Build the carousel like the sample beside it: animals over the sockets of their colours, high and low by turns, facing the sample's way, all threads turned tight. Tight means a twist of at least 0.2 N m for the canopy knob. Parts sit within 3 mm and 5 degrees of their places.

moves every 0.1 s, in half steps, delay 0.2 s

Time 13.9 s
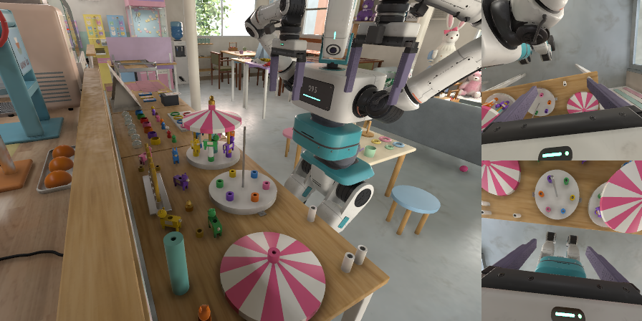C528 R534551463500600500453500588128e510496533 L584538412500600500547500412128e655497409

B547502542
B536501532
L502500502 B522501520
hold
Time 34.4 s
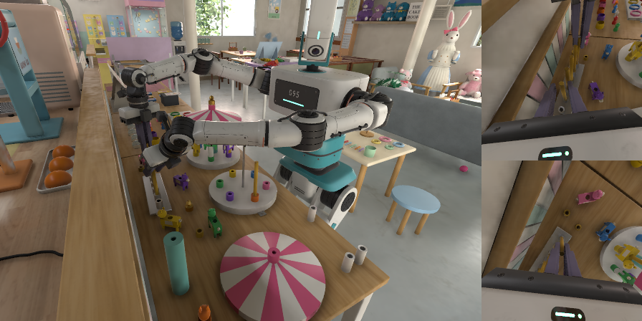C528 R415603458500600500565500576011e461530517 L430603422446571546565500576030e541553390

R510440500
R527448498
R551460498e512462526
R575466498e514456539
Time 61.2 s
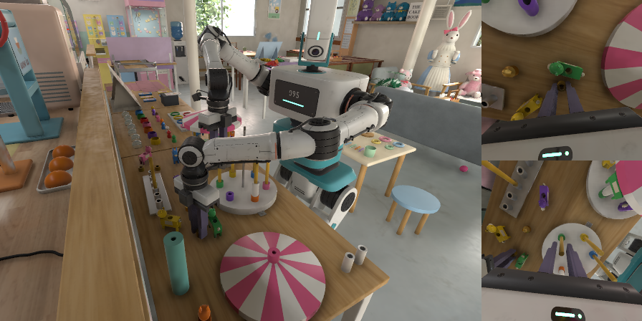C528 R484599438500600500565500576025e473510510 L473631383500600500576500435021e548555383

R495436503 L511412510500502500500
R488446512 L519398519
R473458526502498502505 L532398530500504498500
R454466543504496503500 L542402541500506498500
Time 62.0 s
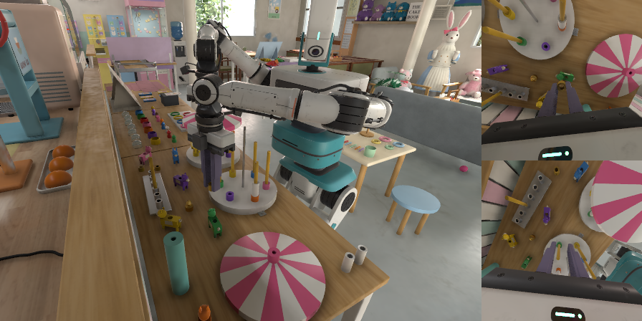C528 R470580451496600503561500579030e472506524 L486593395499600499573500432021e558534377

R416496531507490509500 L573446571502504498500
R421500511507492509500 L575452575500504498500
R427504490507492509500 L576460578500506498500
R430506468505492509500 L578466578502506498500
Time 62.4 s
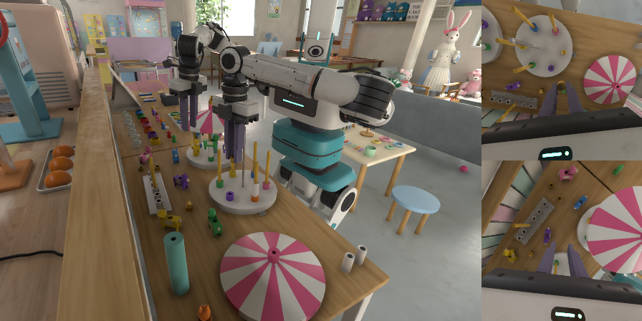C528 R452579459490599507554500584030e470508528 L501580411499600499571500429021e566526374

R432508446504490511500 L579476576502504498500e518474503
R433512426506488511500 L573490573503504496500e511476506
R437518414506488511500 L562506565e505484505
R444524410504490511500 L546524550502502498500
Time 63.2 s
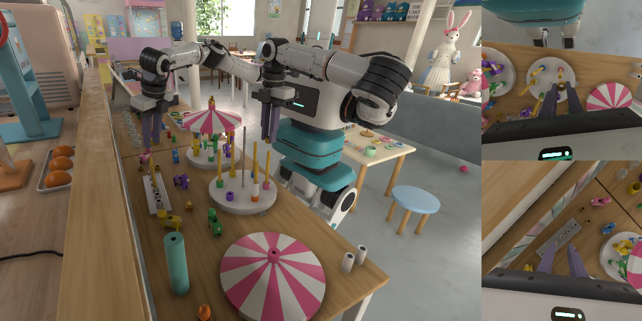C528 R427587433478597512543499590030e474524493 L525582435500600499567500426021e569521375

R495512493 L502514502
L500506502
hold
R500500500
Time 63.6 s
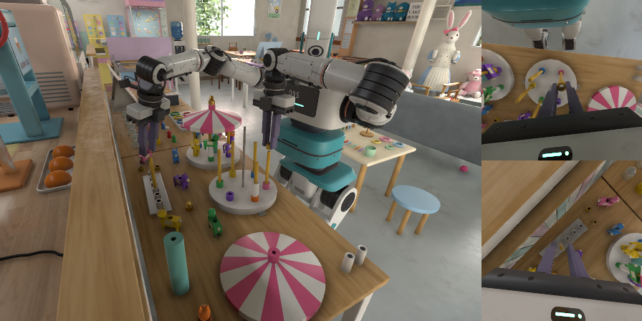C528 R426590430477597511543500590030e474526490 L526586436500600500567500426021e568523374

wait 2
R502502500 L498506498
R502506500 L498514498
R502510500 L500518498
R502516500 L500518498
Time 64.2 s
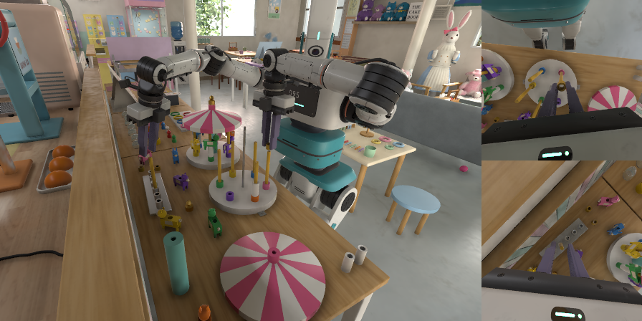C528 R426591430477597511543500590030e474526491 L526587436500600500567500426021e568524374

R502520500 L500524500
R502524500 L500536500
R502528500 L502560498
R500528498 L503578496e488528496
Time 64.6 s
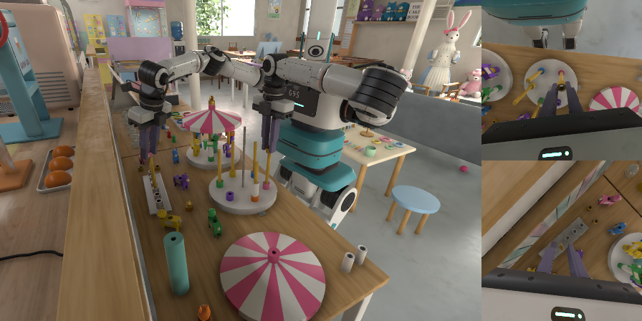C528 R427594431477597511543500590030e473527491 L525589436499600501567501426021e568526373

R498526498 L502582500
R500522500 L502568502
R500518502 L503564505
R500516502 L505566505
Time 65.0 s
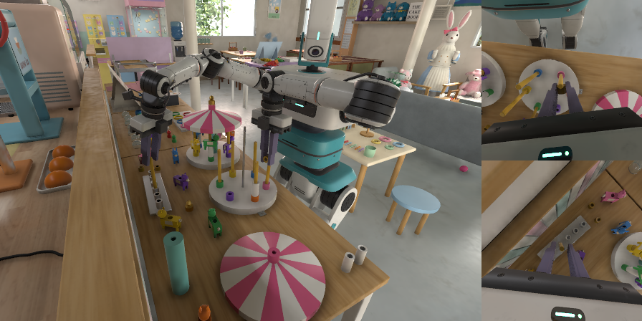C528 R427600430477597511543500590030e472529492 L525604435499600499567500426021e565532372

R500512500 L507560507
R502508500 L509552508
R502504500 L511538508
R500504502 L513526508
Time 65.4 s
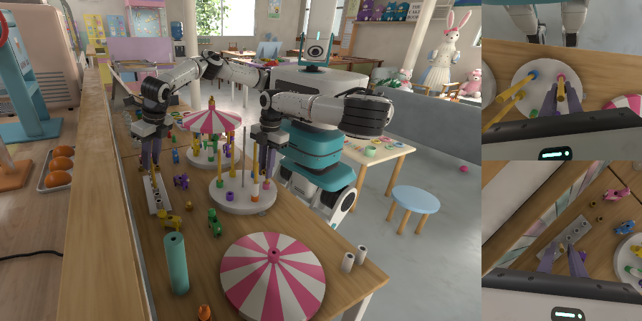C528 R427603430477597511543500590030e472530492 L524616435498600499567500426021e563538372

L513516508
hold
hold
hold
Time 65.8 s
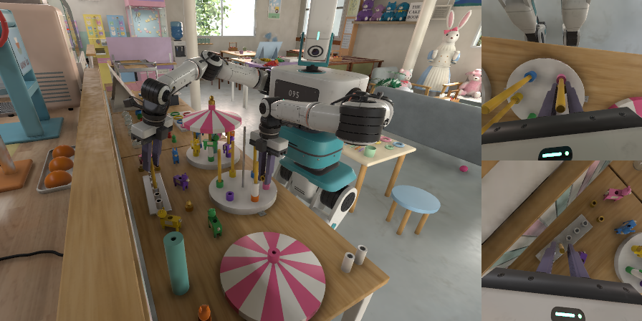C528 R427604431477597511543500590030e471531492 L524620435498600499567500426021e563540372

hold
R502498500
R502496500
hold
R502498500
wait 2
L509504506
L506500503
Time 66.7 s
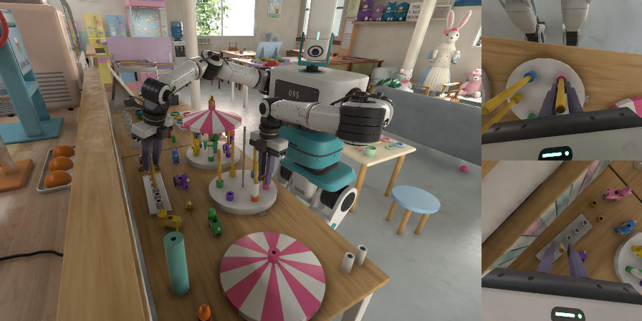C528 R427604430477597511543500590030e471531492 L524620435498600499567500426021e563540372

L504496501
L502490498
L500478498
L498468500e506476501
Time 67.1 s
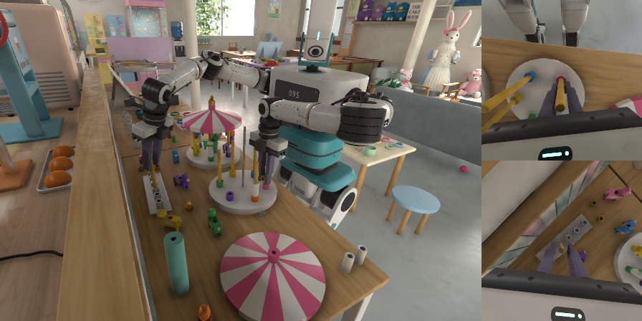C528 R427604431477597511543500590030e472531492 L524619435500600500567500426021e563540371

L498458500
L500448500
L500442500
L500438500
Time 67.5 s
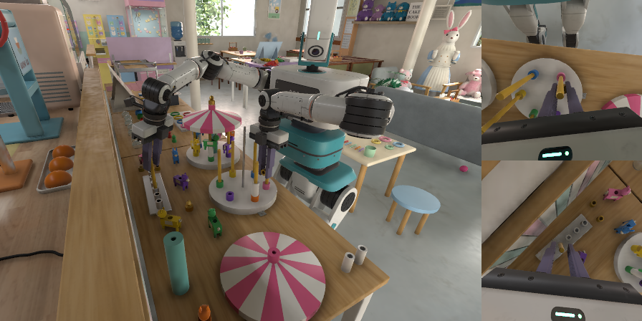C528 R427604431477597511543500590030e472531492 L524610434500600500567500426021e565534372

L500436500
L500436500
L500442500
L500448500
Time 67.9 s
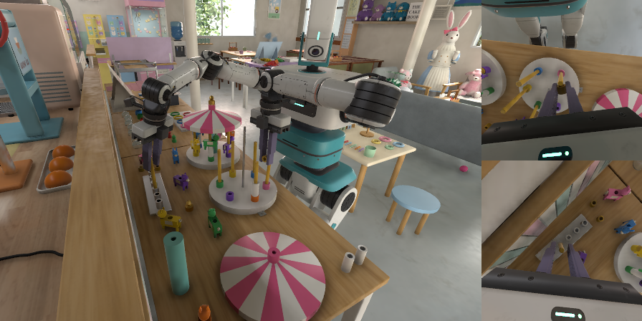C528 R427604431477597511543500590030e472531492 L524596434500600500567500426021e567528373

L500458500e507476507
L500468500e505480507
L498480500e504488503
L498488500
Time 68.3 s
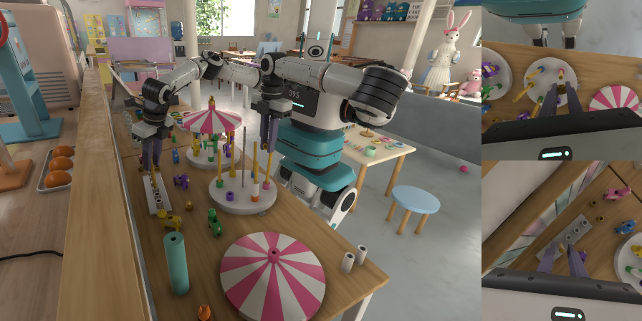C528 R427604431477597511543500590030e472531492 L524587434500600500567500426021e569524374

hold
hold
hold
hold
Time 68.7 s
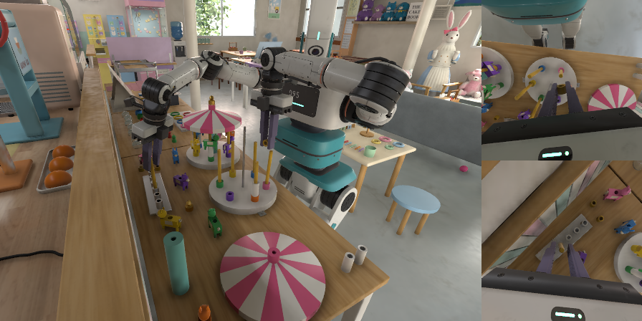C528 R427604431477597511543500590030e472531492 L524585434500600500567500426021e569523374

hold
R500500500500500500470
hold
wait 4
R500494500 L505498497
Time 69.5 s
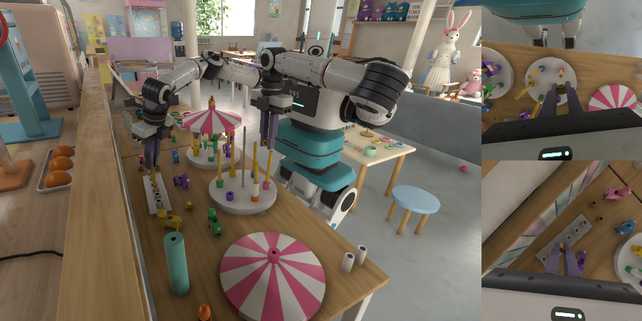C528 R427604431477597511543500590011e472531492 L524585434500600500567500426021e569523374

R500482500 L512494492502498498500
R500464500 L523498482505494495500
R502446500 L535512473510488489500
R511440498 L546524469517480483500
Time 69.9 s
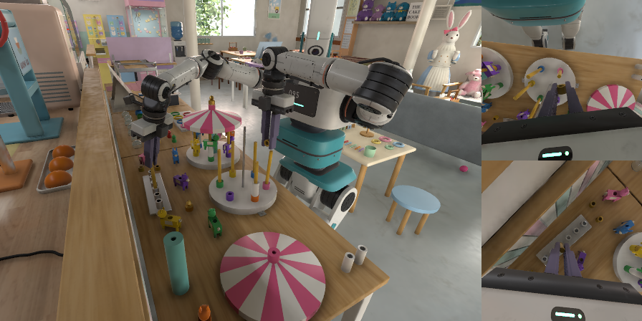C528 R427600431477597511543500590011e472529492 L527584432501600502569500427021e572524372

R525446494e518464501 L552530468529470474500
R550458492502498500500e517460505 L552534470535464471500
R575464488502496500500e516458511 L547538473539460472500
R596472484500494500500e518460511 L540542480543460475500
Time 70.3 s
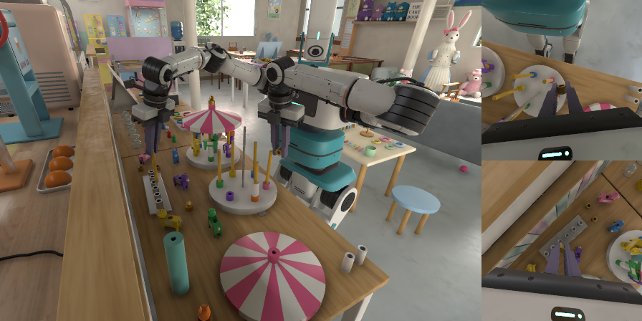C528 R433588429476597511543500590011e475522492 L537591426515596523582500443021e585534363

R607478481500492498500e523462506 L533546483544460479500
R613486480500492498500 L526550488545460483500
R613492480500494498500 L517554493547460486500
R613498480500494498500 L511556496546460489500
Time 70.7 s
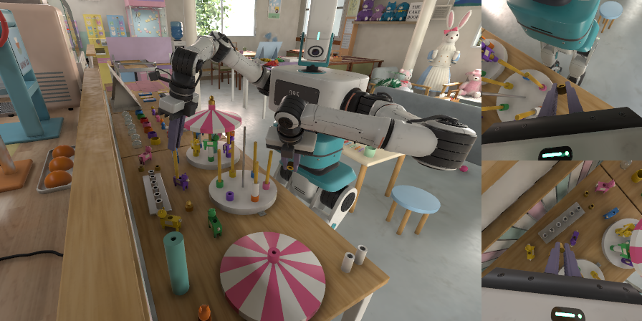C528 R455583426475596510538500593011e480513494 L544601422517579559596501471021e604549358

R613500480500492498500 L507556497548460494500
R609508482500492498500 L502558500547462498500
R600516484 L498560500544464501500
R579526487500498498500 L496560499534470502500
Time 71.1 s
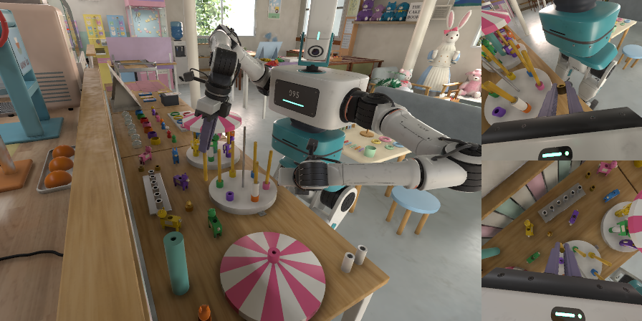C528 R479583422475596509532500595011e486509490 L546613422500552586600500500021e619561360

R554532491 L498556498520480501500e507522505
R531530495 L498546500510490502500
R512522498500498500500 L498530500
R502514498 L500520500
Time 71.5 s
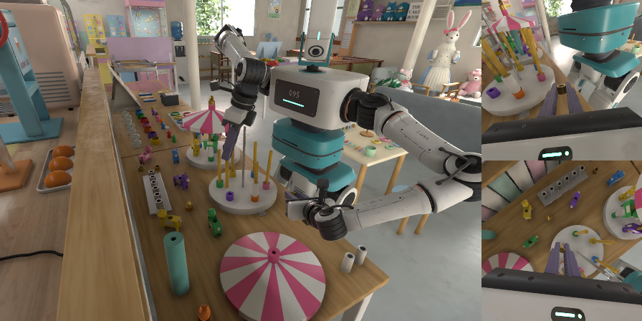C528 R492589420475597509531500595011e490510485 L546625421485534593599500516021e622566361

L500518500
R500502500 L500516500
L500514500
L500510500500500500500
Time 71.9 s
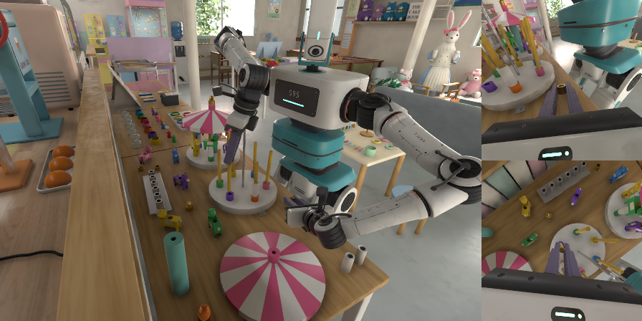C528 R493591419475597508531500595011e490510485 L546629421484534593599500517021e621568362

hold
hold
hold
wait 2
R498500500
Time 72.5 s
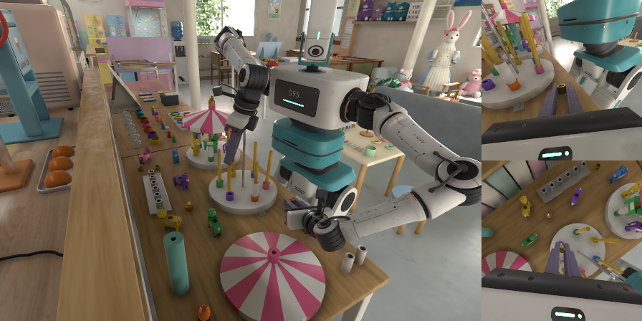C528 R493591419475597508531500595011e490510485 L546630421484534593599500517021e621568362

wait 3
L500502500
L500504500
hold
L500502500
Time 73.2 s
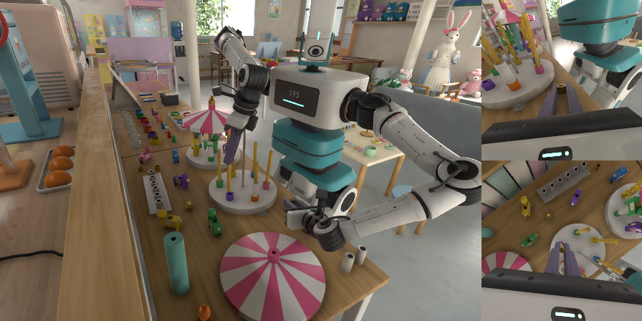C528 R492591419475597508531500595011e490511485 L546630421484535593599500517021e621569362

hold
L500500500500500500527
hold
hold
hold
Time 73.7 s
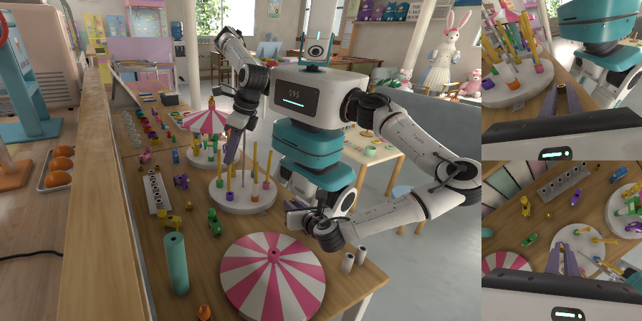C528 R492591419475597508531500595011e490511485 L546631421484534593599500517021e621569362

R500502500
R502508500
R504516501e502500498
R502518500e502502498 L502498500492500499500
